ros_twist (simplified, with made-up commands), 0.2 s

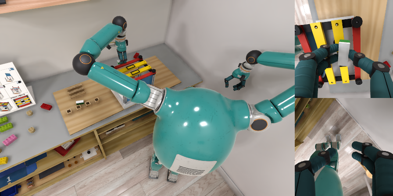R 297 -242 265, 3 1 -100, -6 -100 -1, 31, tips 0 -25 145, 12 23 147, -12 23 147. L 314 460 321, 0 1 -100, 84 54 0, 14, tips 0 15 144, 12 -15 146, -12 -16 146. Base. Camera -464 236 1001, 61 3 -79, 15 -99 8

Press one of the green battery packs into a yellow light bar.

right_twist: {linear: {x: 0.000, y: 0.000, z: 0.000}, angular: {x: 0.00, y: 0.00, z: 0.00}}
right_gripper: {position: 0.030}
right_thumb: {thumb_x: 0.000, thumb_y: 0.000, thumb_z: 0.000}
right_index: {index_x: 0.000, index_y: 0.000, index_z: 0.000}
right_middle: {middle_x: 0.000, middle_y: 0.000, middle_z: 0.000}
left_twist: {linear: {x: 0.101, y: -0.167, z: -0.058}, angular: {x: 0.00, y: -0.02, z: 0.45}}
left_gripper: {position: 0.000}
left_thumb: {thumb_x: 0.000, thumb_y: 0.000, thumb_z: 0.000}
left_index: {index_x: 0.000, index_y: 0.000, index_z: 0.000}
left_middle: {middle_x: 0.000, middle_y: 0.000, middle_z: 0.000}
cmd_vel: {linear: {x: 0.000, y: 0.000}, angular: {z: 0.00}}
